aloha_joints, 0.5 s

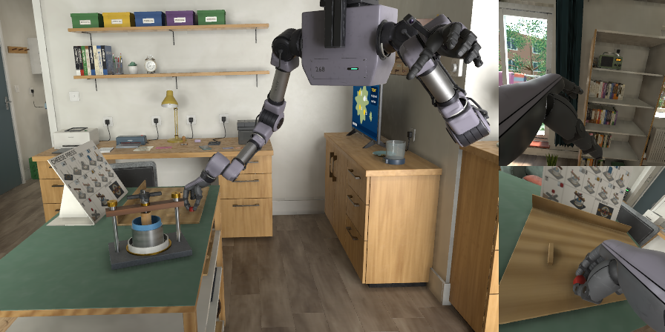R joints -23 25 78 -21 -47 111, 276 -548 25, 20 2 -98, 13 -99 0, 14, tips 15 33 123, 22 62 124, 5 62 125, -11 40 61, -27 38 55. L joints 19 38 126 2 -74 80, 566 430 598, 79 -15 -59, -46 -78 -42, 96, tips 15 12 123, 26 -105 124, 5 -106 125, -16 -106 122, -40 -102 103. Torso joints 803. Base. Camera 1449 650 607, -77 -59 -24, -60 80 -2
[0.333, 0.656, 2.207, 0.031, -1.296, 1.400, 1.00, 0.015, 0.012, 0.123, 0.026, -0.105, 0.124, 0.005, -0.106, 0.125, -0.016, -0.106, 0.122, -0.040, -0.102, 0.103, -0.398, 0.436, 1.367, -0.359, -0.828, 1.945, 0.14, 0.015, 0.033, 0.123, 0.022, 0.062, 0.124, 0.005, 0.062, 0.125, -0.011, 0.040, 0.061, -0.027, 0.038, 0.055, 0.803, 0.000, 0.000, 0.000]

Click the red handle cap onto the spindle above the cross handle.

[0.334, 0.655, 2.206, 0.030, -1.296, 1.399, 1.00, 0.015, 0.012, 0.123, 0.026, -0.105, 0.124, 0.005, -0.106, 0.125, -0.016, -0.106, 0.122, -0.040, -0.102, 0.103, -0.380, 0.390, 1.506, -0.564, -0.906, 2.008, 0.00, 0.019, 0.061, 0.111, 0.021, 0.047, 0.119, 0.005, 0.047, 0.117, -0.012, 0.042, 0.057, -0.027, 0.039, 0.052, 0.803, 0.000, 0.000, 0.000]
